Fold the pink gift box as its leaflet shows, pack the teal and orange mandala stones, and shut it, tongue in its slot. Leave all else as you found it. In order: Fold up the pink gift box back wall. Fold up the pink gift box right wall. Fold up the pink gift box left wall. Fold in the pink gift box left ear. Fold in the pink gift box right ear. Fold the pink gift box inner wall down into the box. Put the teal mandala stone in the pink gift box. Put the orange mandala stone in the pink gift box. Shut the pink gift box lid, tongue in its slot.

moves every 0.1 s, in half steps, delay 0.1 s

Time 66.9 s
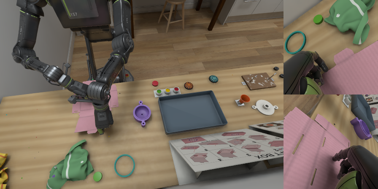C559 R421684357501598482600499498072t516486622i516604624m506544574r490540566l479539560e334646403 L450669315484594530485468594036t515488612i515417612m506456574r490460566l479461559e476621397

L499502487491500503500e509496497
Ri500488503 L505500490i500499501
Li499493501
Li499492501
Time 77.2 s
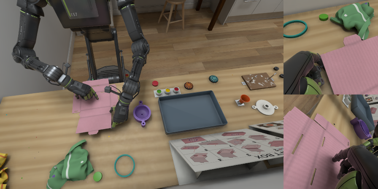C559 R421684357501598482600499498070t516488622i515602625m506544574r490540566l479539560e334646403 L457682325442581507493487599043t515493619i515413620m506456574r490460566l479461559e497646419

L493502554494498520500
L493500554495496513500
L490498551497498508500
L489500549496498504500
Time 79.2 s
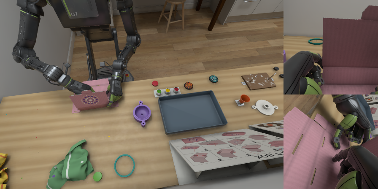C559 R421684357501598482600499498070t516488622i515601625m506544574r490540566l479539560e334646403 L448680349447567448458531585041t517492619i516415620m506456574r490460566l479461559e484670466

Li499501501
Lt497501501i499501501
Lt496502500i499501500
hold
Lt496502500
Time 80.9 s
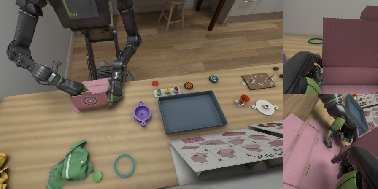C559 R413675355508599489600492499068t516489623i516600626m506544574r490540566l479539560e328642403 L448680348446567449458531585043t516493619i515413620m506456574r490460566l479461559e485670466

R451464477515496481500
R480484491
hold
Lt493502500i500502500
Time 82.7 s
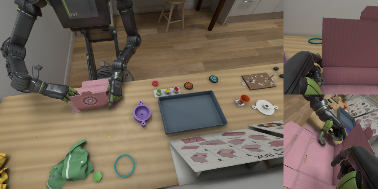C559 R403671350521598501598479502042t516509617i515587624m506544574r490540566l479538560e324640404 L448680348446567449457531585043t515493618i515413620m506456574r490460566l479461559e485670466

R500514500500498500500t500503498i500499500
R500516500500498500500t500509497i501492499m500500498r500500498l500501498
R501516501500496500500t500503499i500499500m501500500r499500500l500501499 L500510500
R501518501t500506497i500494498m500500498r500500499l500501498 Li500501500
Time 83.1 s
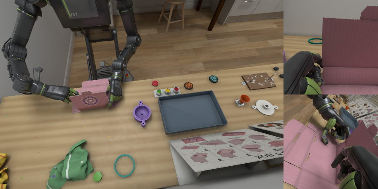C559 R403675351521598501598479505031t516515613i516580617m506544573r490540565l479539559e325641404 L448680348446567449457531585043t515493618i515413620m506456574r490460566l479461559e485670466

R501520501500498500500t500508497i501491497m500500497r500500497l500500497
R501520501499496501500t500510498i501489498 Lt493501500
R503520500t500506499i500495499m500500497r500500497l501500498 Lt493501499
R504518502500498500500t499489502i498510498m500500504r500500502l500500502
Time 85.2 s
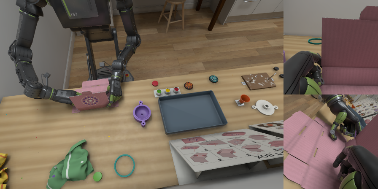C559 R408685351520598501598480509037t515511612i515582613m506544574r490540566l478539560e330644404 L448680348446567448457531585044t514494617i515413620m506456574r490460566l479461559e485670466

R510506505t501501501 Lt495505499i500501501
R508502506 Lt495506499
R508496506t501502501
R510490505t501503500 Lt496507499
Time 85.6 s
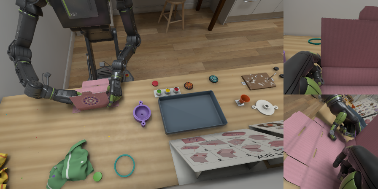C559 R408685351520598501598480508038t514509613i515582613m506544574r490540566l478539560e330644404 L448680348446567449457531585045t514495617i515413621m506456574r490460566l479461559e485670466

R508484503t502504500
R511478503t501505499
R513476505
R515476505t500506498 Li501502500
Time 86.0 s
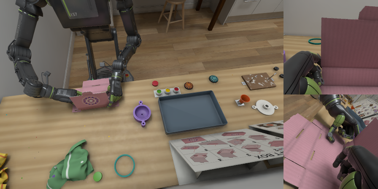C559 R409682352520598502598480508039t516509614i515582613m506544574r490540566l478539560e330643403 L448680348446567449457531585046t513496616i515413621m506456574r490460566l479461559e485670466

R518476505t500507498 Lt497506500
R522478506t500507497
R525480506 Lt498506500
R520488506t499506498
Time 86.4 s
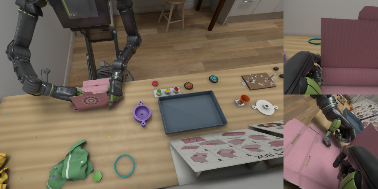C559 R411677352520598502598480508036t516512612i515582613m506544574r490540566l478539560e330642402 L448680348446567449457531585046t513496616i515414621m506456574r490460566l479461559e485670466

Li500501499
Lt498506500
hold
Rt499501501
R491500503 L497510500499500499500i500500501
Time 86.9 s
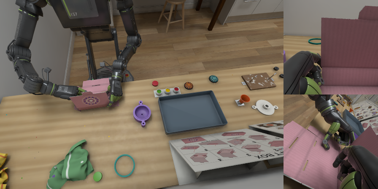C559 R413676353520598502598480509034t515514610i515582613m506544574r490540566l478539560e331642401 L448680348446567449458531585046t514496616i515414620m506456574r490460566l479461559e485670466

R482502504 Lt498506500
R476508506t500501501 Li500499500
R474514508 Lt498506500
R476520509t500498501
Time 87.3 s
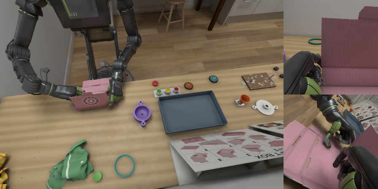C559 R410677353520598502597479509033t514514611i515582613m506544574r490540566l478539560e328642403 L448680348446567449458531585047t514497616i515413620m506456574r490460566l479461559e486670466

R480524511
R491524511 Lt498505500
R501522513
R515514510
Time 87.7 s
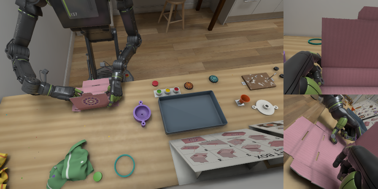C559 R406683355521598502597479509035t514513612i515582613m506544574r490540566l478539560e326643406 L448680348446567449458531585048t514497616i515413620m506456574r490460566l479461559e486670466

R524506505 L497510503i500501500
R527496502 Li500501501
R525488504 Lt498505500
R523482503t501499499 Li500502501
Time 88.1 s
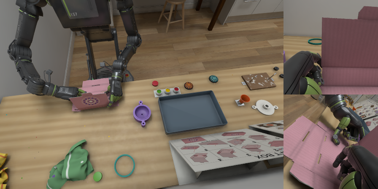C559 R410684356520598502597479509035t514513612i515582613m506544574r490540566l478539560e328645406 L448680348446567449458531585047t515497616i515413620m506456574r490460566l479461559e486670466

R520480503
R520482503 Li500502500
R518486505 Lt498505500
R515490505
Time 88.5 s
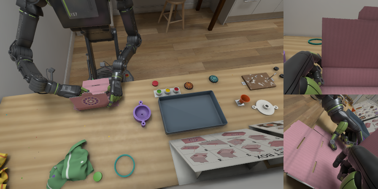C559 R414681357520598502598480509037t515511612i515582613m506544574r490540566l478539560e330645404 L448680348446567449458531585047t515497616i515413621m506456574r490460566l479461559e485670466

R513496505t500502500
R511498503
Rt499504499
Li500502499
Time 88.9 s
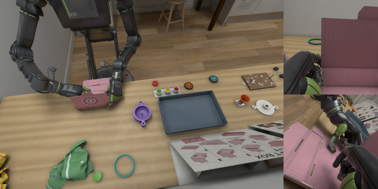C559 R416681357520598502598480509039t516509612i515582613m506544574r490540566l478539560e331645404 L448680348446567449458531585048t515497616i515413621m506456574r490460566l479461559e486670466

Rt498505498
Rt498505498 L496512501t499499499i500501500
Rt498505498 L494514503494500497500t500492499i501503500
Rt498505499 L491514505490500495500t500488499i501507500m500500498r500500498l500500499
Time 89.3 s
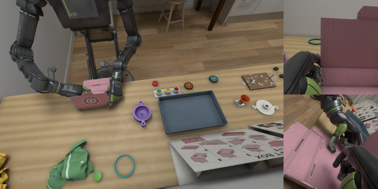C559 R416681357520598502598480508038t516510612i515582613m506544574r490540566l478539560e331645404 L448680348446567449458531585047t515497616i514414620m506456574r490460566l479461559e486670466

Rt498505499 L493512504489500497500t499487499i501510500m500500497r500500497l501500497
L493506504487500498500t499492499m500500497
L493504504486500497500m500500497r500500497l501499497
L494504505487500495500t500498500i501507500m500500497r500500497
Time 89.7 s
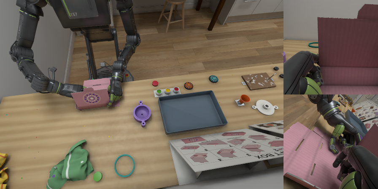C559 R416681358520598502598480508036t516511612i515582613m506544574r490540566l478539560e331645404 L448681349447563443458538582032t516483615i515417619m506456572r490460563l479461557e483671469

L494502505489500497500m500500497l500500498
L493502504489500497500m500500497r500500497l500500498
L497502503492500497500t498500500i501502500m500500497l500500498
Lm500500497r500499497l500499498
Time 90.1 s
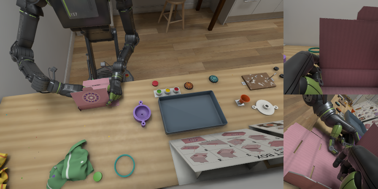C559 R417680358521598502597479509034t514513611i515582613m506544574r490540566l478539560e331645404 L447680349448559438458546578029t518482615i515421619m506456568r490460560l479460554e481671472

Lt498501500i501501500m500500497l500499498
Rt500502500
Lt497500500m500499498r499499498l500499499
Li501502500l500499499
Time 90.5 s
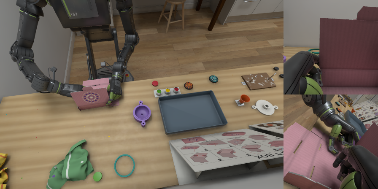C559 R417680357521598502597479509035t514513611i515582613m506544574r490540566l478539560e331645404 L447680349448558438458546578029t518482615i515420619m506456564r490459557l478459552e481671472

Rt501501500
R504496502 L496506501r500498499
R506494503500498500500 L497508500
R510494505 L497510500
R510494505t501502500
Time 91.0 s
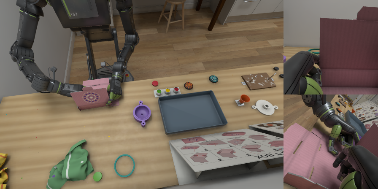C559 R417680358521598502597479509036t514512612i515582613m506544574r490540566l478539560e332645404 L447680349448558438458546578030t518482614i515420619m506455563r490457556l478458551e481671472

R508496503
R504496502
R493496501
R479496498
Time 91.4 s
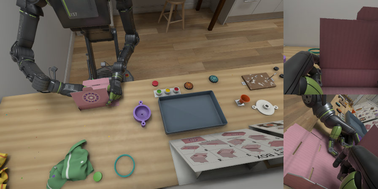C559 R418680358521598502597479509037t515511612i515582613m506544574r490540566l478539560e332645403 L447680349448559438458546578029t518482614i515420619m506455563r490457556l478458551e481671472

R470498495t501503500
R468498495t500499500
R480498497
hold
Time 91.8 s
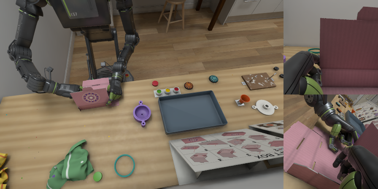C559 R412679357521598502597479509034t515513612i515582613m506544574r490540566l478539560e329644405 L447680349448559438458546578029t519482614i515420620m506455563r490457556l478458551e481671472

hold
hold
R502488496507498502500
R503478492513498502500 L497508500
R506474486513500502500
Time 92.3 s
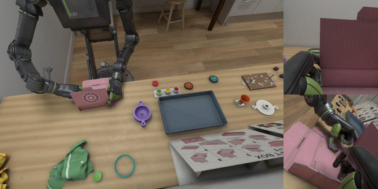C559 R412679357520598504597480510035t515512612i515582613m506544574r490540566l478539560e329643404 L447680349448559438458546578030t519482614i515420619m506455563r490457556l478458551e481671472

R506478486511500500500
R506482483508500500500 L499508501
R508490482506500500500
R506494480504500502500
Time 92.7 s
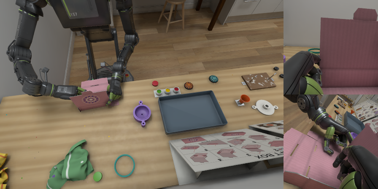C559 R413675354520597512598479508035t515512612i515582613m506544574r490540566l479539560e333641399 L447681349448558438458546578030t520483614i515420619m506455563r490457556l478458551e480671472

R505496482504500502500 Lt496501500i501501500
R506496480504500502500
R506496483506500500500 Lr500500501
R503496489l501499500 Lt495501500
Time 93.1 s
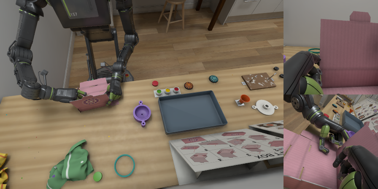C559 R414674349519597515598480507035t515512612i515582613m506544574r490540566l479539560e337639396 L447681349448558437458546578030t521483614i515420619m506455563r490457556l478458551e480671472

R501496499500500500500 Lm500500501l500501501
R498496513494506503500 Li501501500
R498494527490512504500 Lt494502500r500501501
R498492535487516504500 Lt494503501l501500501
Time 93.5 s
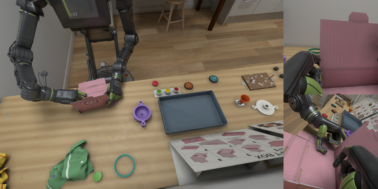C559 R415674349519597514598480506035t515512612i515582613m506544574r490540566l479539560e337639396 L447681349448558437458546578030t521482614i515420619m506455564r490457557l478459551e480671472

R498492535486516502500 Lt494503500m500500501
R498492535487516501500l500501500 Li500499500
R501492533489514503500 Lr500500501
R501494521 Lm500500501
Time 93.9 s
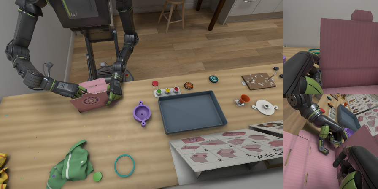C559 R414672355518598503598482496036t515512612i515582613m506544574r490540566l479539560e328642403 L447681349448558437458547578029t521482614i515420619m506455565r490458558l479459552e480671472

Lt495504500l500500501
hold
R500498500500500500500
Rt500498504i500505507 Lm500501501
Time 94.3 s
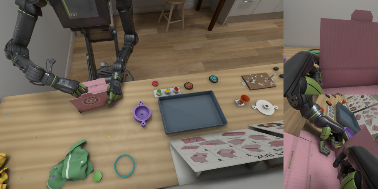C559 R414672358517599499598483493036t515512612i515582613m506544574r490540566l479539560e326642404 L447680349448558437458547577030t520482614i515419619m506455565r490458558l478459553e480671472

Rt500491511i500516513 L503502500r500501501l501501501
Rt500479511i501522509 L504496499m500500501
Rt500480507 L507492496i500499500m500500501
R501498501500502500500t501486501i501507499e496494498 L513488496501498499500t497503501
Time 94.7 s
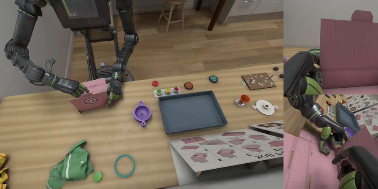C559 R414672358517599499598483493048t515506620i514595624m506544574r490540566l479539560e326642405 L447680349448558437458547578030t519483614i515419619m506456566r490458559l479459554e480671472

R503494500501514501500t500495499 L526486498510490499500t498507501i500497497m500501508r500501506l500501505
R504488499501526504500t500498499 L538484502516482499500t499506501
R506490500503534506500 L548482510520484495500t499504500m500500506e513500496
R507490502503534506500 L546480514520496492500t500501500r500500502l500500502
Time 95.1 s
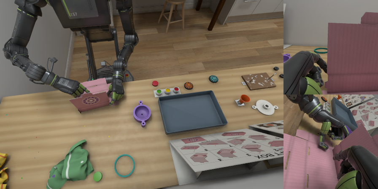C559 R414671357515599499597485483071t516489623i515606624m506544574r490540566l479539560e325641405 L453678348453563438453542578038t515490615i515417617m506457573r490460564l479461558e479671471

R508492500503534506500 L539478515516510488500
R508492500503534506500 L528478518512524486500
R508494500503534506500 L522478520510530485500
R508496500503532506500 L522480520510532485500
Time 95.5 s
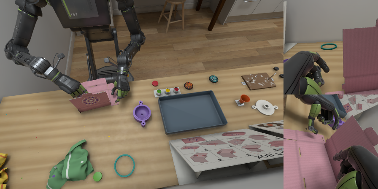C559 R415670357510599498590490459072t516488623i515606624m506544574r490540566l479539560e326642405 L461674352456573448461536585039t515491615i515416616m506457575r490460566l479461560e495668468

R507498499501532504500 L519480518510532485500
R507502499501534504500 L518480516509532486500
R507506499503534506500 L514482515506532486500
R506508500503534506500 L510486513505532485500
